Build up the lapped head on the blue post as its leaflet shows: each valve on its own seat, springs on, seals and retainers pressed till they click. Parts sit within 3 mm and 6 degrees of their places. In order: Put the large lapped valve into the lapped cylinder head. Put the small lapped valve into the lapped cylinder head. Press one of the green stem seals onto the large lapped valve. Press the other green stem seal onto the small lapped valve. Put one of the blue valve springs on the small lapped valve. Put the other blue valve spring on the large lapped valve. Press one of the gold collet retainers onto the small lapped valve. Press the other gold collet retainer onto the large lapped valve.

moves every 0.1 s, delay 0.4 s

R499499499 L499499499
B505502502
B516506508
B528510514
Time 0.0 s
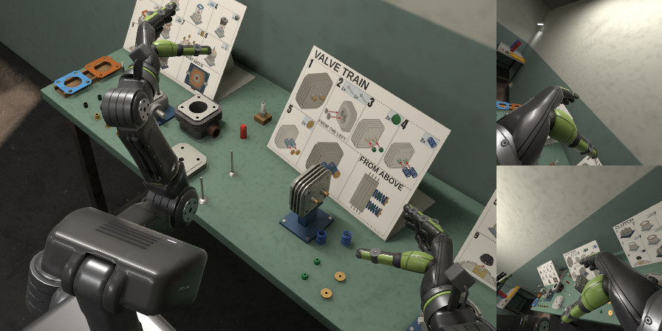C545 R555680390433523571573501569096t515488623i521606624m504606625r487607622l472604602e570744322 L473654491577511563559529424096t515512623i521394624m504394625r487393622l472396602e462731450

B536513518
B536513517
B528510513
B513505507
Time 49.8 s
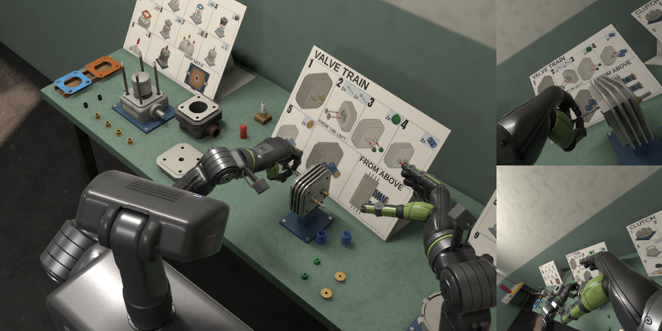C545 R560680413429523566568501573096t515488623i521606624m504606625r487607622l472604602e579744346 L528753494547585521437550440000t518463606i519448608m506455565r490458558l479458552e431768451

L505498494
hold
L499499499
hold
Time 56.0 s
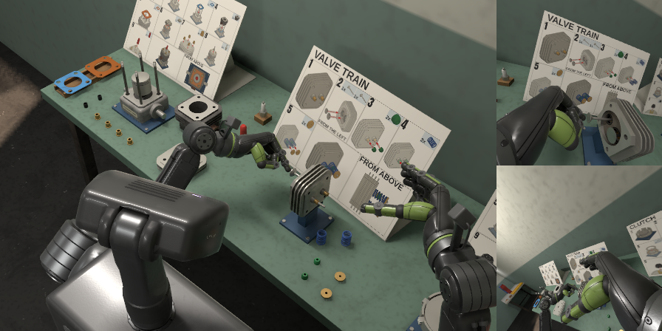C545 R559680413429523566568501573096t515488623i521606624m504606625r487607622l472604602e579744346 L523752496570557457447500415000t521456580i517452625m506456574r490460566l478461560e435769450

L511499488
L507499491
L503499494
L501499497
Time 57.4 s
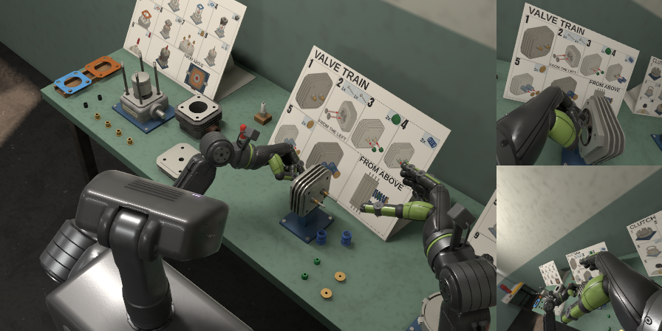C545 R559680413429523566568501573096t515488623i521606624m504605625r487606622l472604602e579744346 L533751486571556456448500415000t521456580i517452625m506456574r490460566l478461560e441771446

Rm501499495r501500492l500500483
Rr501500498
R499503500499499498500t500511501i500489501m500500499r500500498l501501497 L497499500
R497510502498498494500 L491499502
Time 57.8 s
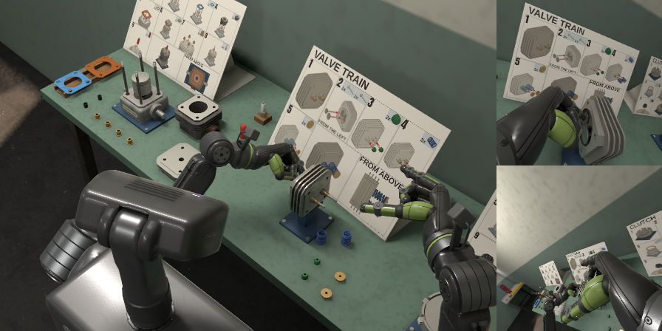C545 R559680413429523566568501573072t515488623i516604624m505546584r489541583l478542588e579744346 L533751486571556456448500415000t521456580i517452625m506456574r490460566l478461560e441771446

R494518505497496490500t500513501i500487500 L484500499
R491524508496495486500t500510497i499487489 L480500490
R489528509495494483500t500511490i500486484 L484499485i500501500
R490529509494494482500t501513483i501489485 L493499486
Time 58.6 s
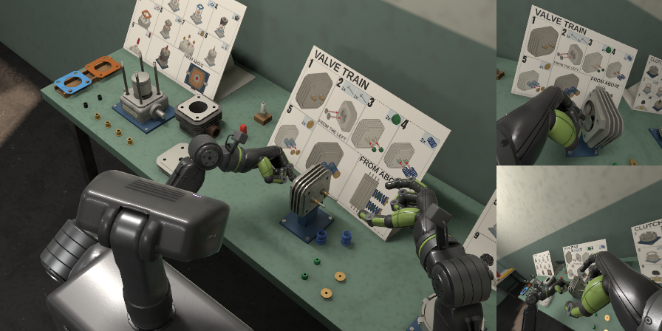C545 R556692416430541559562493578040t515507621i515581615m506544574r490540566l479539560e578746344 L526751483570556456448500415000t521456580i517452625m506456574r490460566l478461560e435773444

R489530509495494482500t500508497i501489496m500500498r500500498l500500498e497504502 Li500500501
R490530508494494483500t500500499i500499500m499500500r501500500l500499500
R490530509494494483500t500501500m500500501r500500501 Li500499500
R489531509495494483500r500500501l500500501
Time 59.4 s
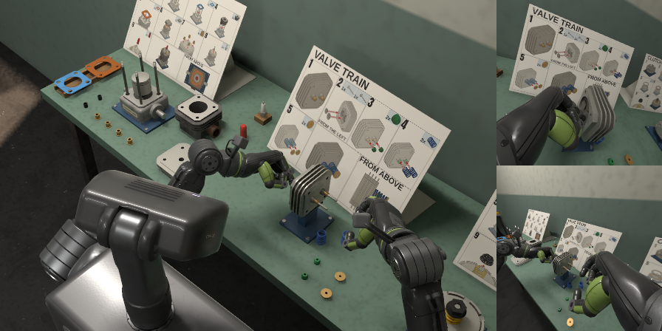C545 R549720424453581536538482591015t517525605i517567607m506544574r490540566l479538560e577748343 L527751480570556456448499415000t521456580i517453624m506456574r490460566l478461560e435774443

R488531509495494483500
R489531509494494483500
R489532508494494483500
R489532508495494483500
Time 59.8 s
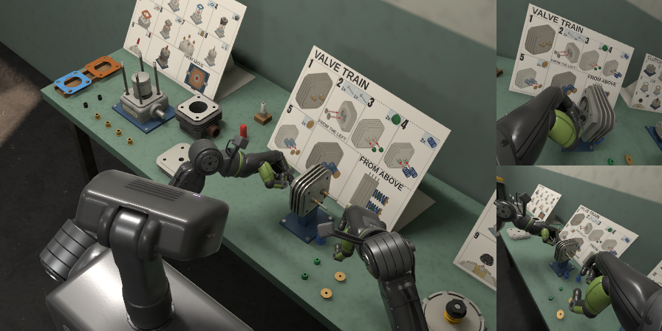C545 R545735428473593525524482595016t517525606i517568608m506544575r490540566l479539560e576749345 L527751480570556456448499415000t521456580i517454624m506456574r490460566l478461560e435774443

R489532508495494483500
R488532508495493482500
R489532508495493483500 Li500497501
R489532508495494484500
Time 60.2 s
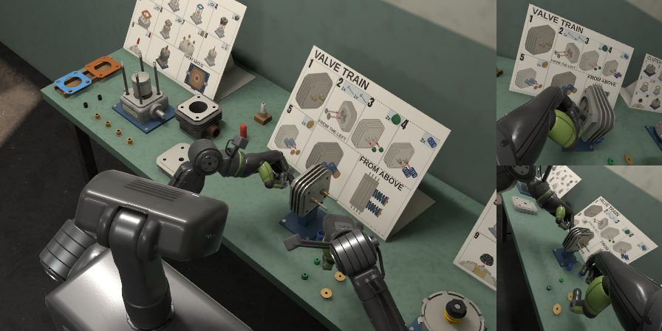C545 R541749432496599514510486599016t517525606i517568608m506544575r490540566l479539560e574750349 L527751480570556456447499415000t521456580i517453624m506456574r490460566l478461560e435773443

R491527507496495486500
R493519504497496489500
R496511502498498493500
R499504500 Li499499500
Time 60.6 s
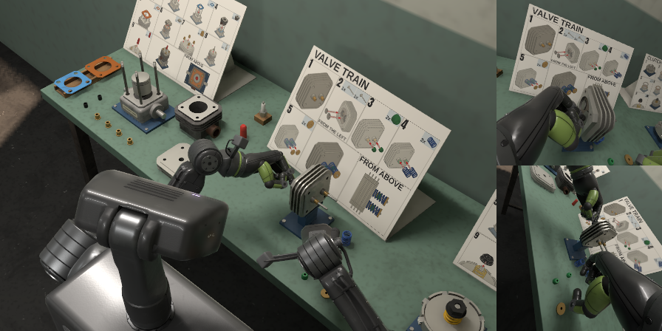C545 R537763435520598507498493600016t517525606i517568608m506544575r490540566l479539560e571752355 L527751480570556456447499415000t521456580i517452624m506456574r490460566l478461560e435773443

hold
Li499500500
Li499498500
Li500499500
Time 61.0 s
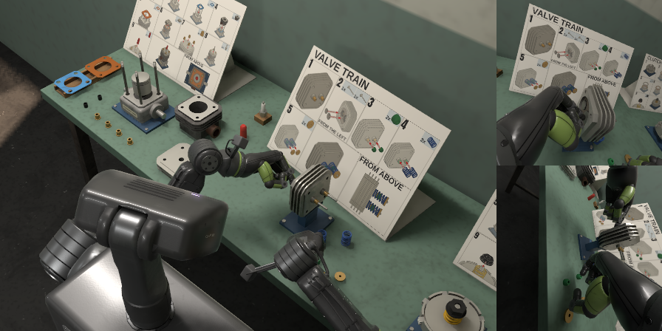C545 R535772438535593503491500600016t517525606i517568608m506544575r490540566l479539560e568753359 L527751480570556456447499415000t521456580i517451625m506456574r490460566l478461560e435774443

hold
R500498498 Li499498501
Li499497501
hold
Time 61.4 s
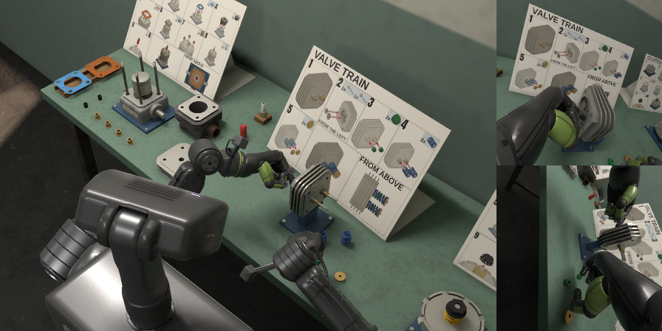C545 R535773438537593503491500600016t517525606i517568608m506544575r490540566l479539560e568753359 L527751480570556456447499415000t521456580i517452625m506456574r490460566l478461560e436773443

R500499498 Li500499500
hold
R500501499
R500507499 Li499497501
R500513499 Li499496501
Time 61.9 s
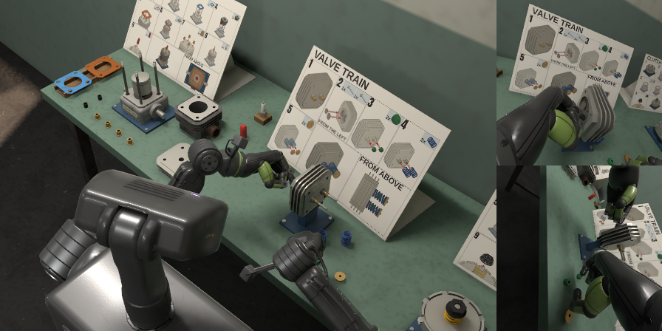C545 R535773438536593503491500600016t517525606i517568608m506544575r490540566l479539560e568753359 L527751480570556456447500415000t521456580i517451625m506456574r490460566l478461560e435774443

R500515499 Li499497501
R500513498 Li499500500
R500510498 Li500501500
R500508499
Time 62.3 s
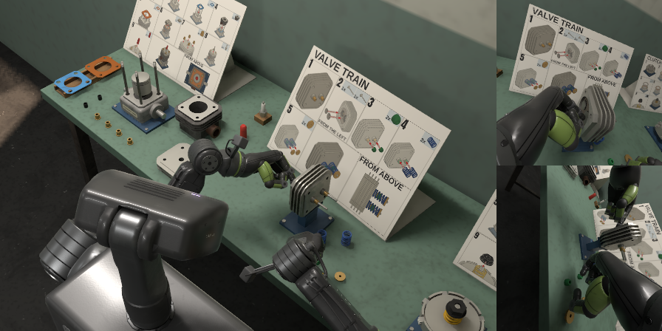C545 R535773438536593503491500600016t517525606i517568608m506544575r490540566l479539560e568753358 L527751480570556456447500415000t521456580i517451625m506456574r490460566l478461560e435773443

R500505499 Li500503499
Li501505498
hold
Rt501505501i501496501
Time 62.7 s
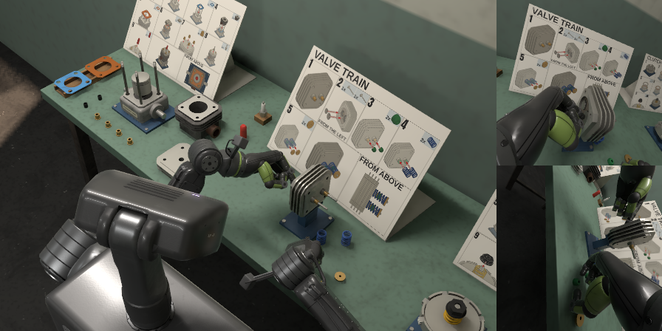C545 R535780438537593503491500600016t517525606i517568608m506544575r490540566l479539560e567756356 L527751480570556456447499415000t521456580i517449626m506456574r490460566l478461560e435774443

Li500501500
Ri500496501
Ri500495500 Li500502500
Rt500502499i500495500 Li501504499
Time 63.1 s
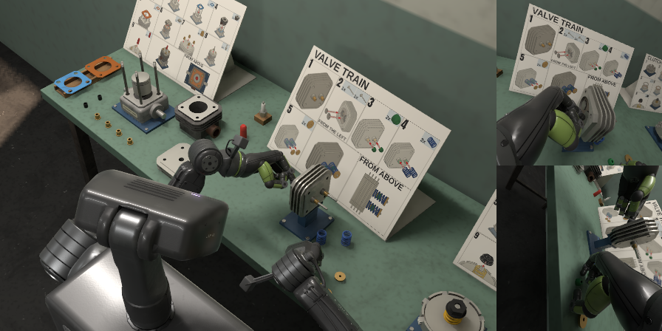C545 R535781438536593503491500600016t517525606i517568607m506544575r490540566l479539560e566756356 L527751480570556456448499415000t521456580i517451625m506456574r490460566l478461560e435773443

Ri500495500
Rt500503500i500495501
Rt500503500
Rt501500500i500500501 Li500502499
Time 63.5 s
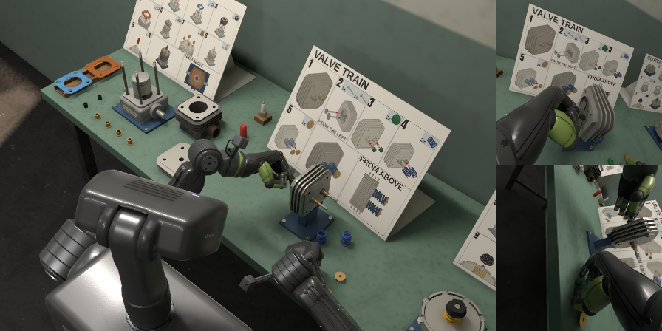C545 R535781438536593504491500600009t517530607i518564608m506544575r490540566l479539560e566756356 L527751480570556456447499415000t521456580i517452625m506456574r490460566l478461560e435774443

Rt500501499i500498499m500500499r500500499l500500499
R501501498t501502498i501497498m500500497r500500497l501500497
R501498498 Li499498501
R501495498t500503499i501496499m500500497r500500497l501501497
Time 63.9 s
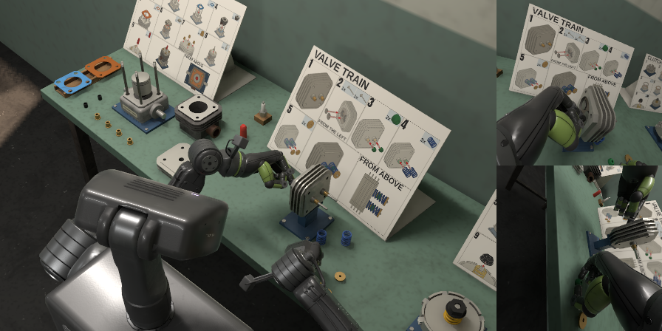C545 R534781438536593504491499600004t517532607i518559608m506544575r490540566l479539560e566756356 L527751480570556456447499415000t521456580i518454624m506456574r490460566l478461560e435774443

R500490499m500500497r500500497l500500497 Li499500500
R500486499t499501500i500497499m500500497r500500497 Li499499500
R500485499500499500500m500500497r500501498l500501498 Li499498500
R500487498
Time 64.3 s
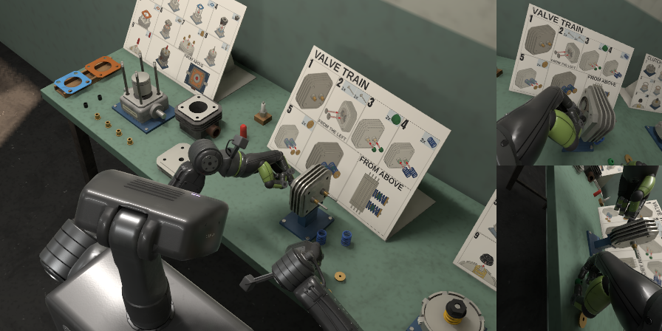C545 R535781438536593503491500600003t518533606i519559607m506544572r490540564l479539557e566756356 L527751480570556456447499415000t521457580i518455623m506456574r490460566l478461560e435774443

R500492498t500501499l500501500 Li499498501
R500496499
hold
Li499497501
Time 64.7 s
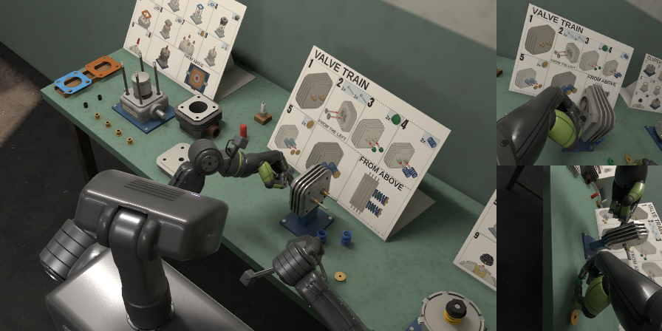C545 R535776438537593504490500600003t517533606i518559608m507544568r490540560l479540554e567755357 L527751480570556456447499415000t521456580i518455623m506456574r490460566l478461560e435774443

Li499496501
R501497499500502502500
R501494499499503504500
R502492500498505507500 Li499496501
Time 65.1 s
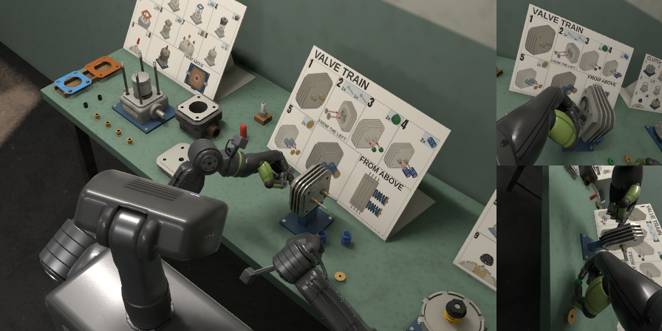C545 R535774438537593503490500600003t517533606i518559608m507544568r490541560l478541554e567754358 L527751480570556456447500415000t521456580i517454624m506456574r490460566l478461560e435773443

R503491502498508510500
R504491502497510512500
R505491502497511514500 Li499495502
R506491503497511514500
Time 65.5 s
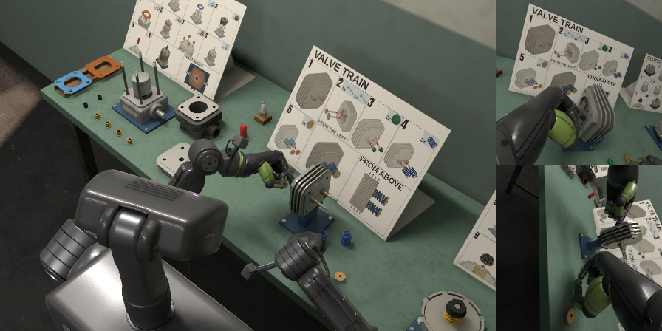C545 R535773438533594501493501600003t517533606i518559608m507544568r490541560l478541554e567754359 L527751480570556456447499415000t521456580i517453624m506456574r490460566l478461560e435774443

R506491504497511514500 Li499496501
R507491504497511514500
R507492504497511514500
R507492503497511514500 Li499500500
